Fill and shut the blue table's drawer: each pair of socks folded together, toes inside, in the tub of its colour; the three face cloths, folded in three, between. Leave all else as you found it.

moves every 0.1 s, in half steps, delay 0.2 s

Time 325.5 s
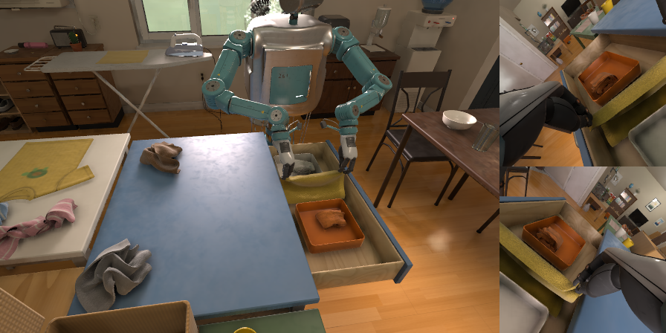C539 R539669442503600501515500401000t511543624i521547625m502552626e469614501 L594669451497600500485500599000t514459625i521454624m505447626e641617530

R498522514499500502500 L498522516e504506506
R498522514 L498524514501500498500e502510505
R498524514501500503500 L499524513e500512506
R497524512 L498524510e500510506
R500522511499500502500 L497524512499500497500
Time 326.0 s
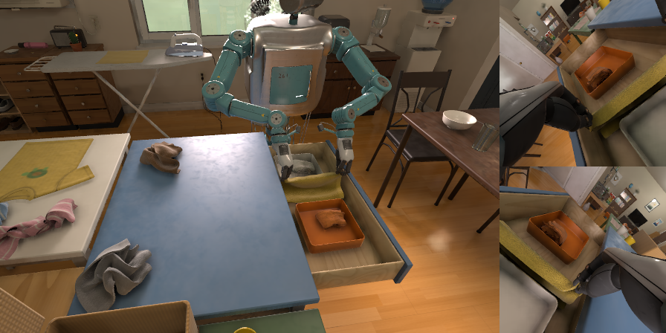C539 R538675446502600500515500401000t511543624i521547625m502552626e468617503 L593675455499600500485500599000t514459625i521454624m505447626e642620532

R499518508 L498520510
R500512506 L498510504
R499506502 L499504502
hold
hold
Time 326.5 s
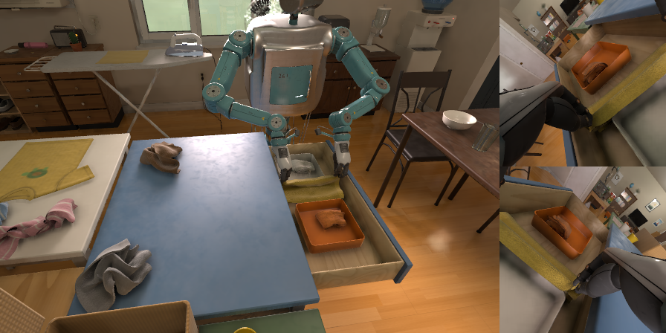C539 R538680449500600500515500401000t511543624i521547625m502552626e468620504 L593680457500600500485500599000t514459625i521454624m505447626e642622533

hold
R502500496 L502500496502500501500
R501500492502500501500 L501500492
R502502486506500502500 L502500486504500500500
R504502480508500501500 L504502480508500501500
R506504479508500501500 L503504477508500501500
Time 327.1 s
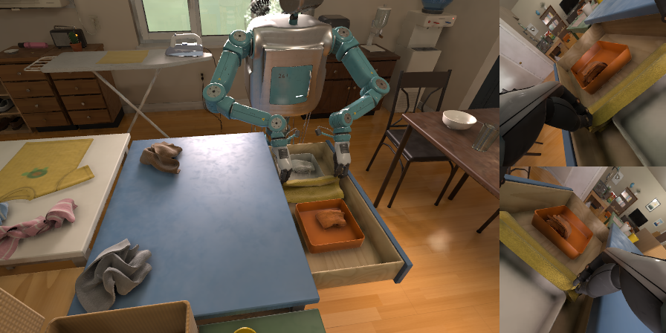C539 R538680448500600501515501401000t511543624i521547625m502552626e468620504 L593680457500600501485499599000t514459625i521454624m505447626e641622533

R506506479508500501500 L505506478508500501500
R504506480508500501500 L504506480508500501500
R504506480508500501500 L504506480508500501500
R504508480508500501500 L502508479508500501500
R506510481510500502500e529488488 L504510480510500502500
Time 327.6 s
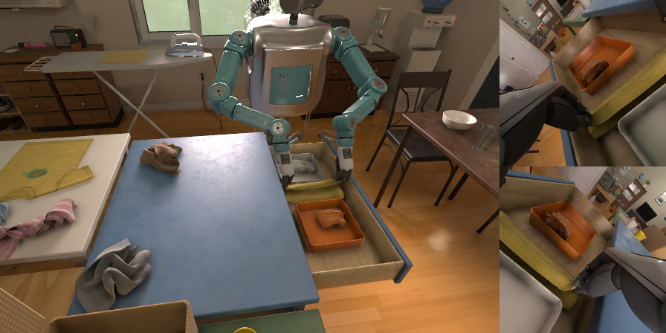C539 R539681443499600508515508401000t511543624i521547625m502552626e474618502 L594681452499600508485492599000t514459625i521454624m505447626e636620529

R505512483510500502500e532490489 L503512482510500502500
R503512482510500502500 L503514482510500502500
R502516484512500503500 L503516482510500502500
R504516484512502503500 L502516484512500503500
R505512489508502501500 L502512490508500501500
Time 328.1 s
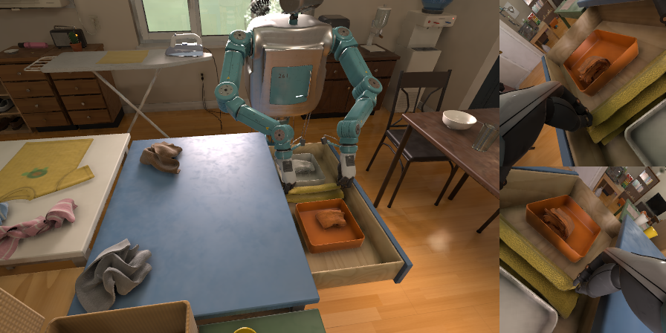C539 R540684438497598517515517403000t511543624i521548625m502552626e482617499 L595684447498598517486482597000t514459625i521454624m505447626e628618525

R502508494504500502500 L500508494504500500500
hold
R501500498500500500500
hold
R500500500
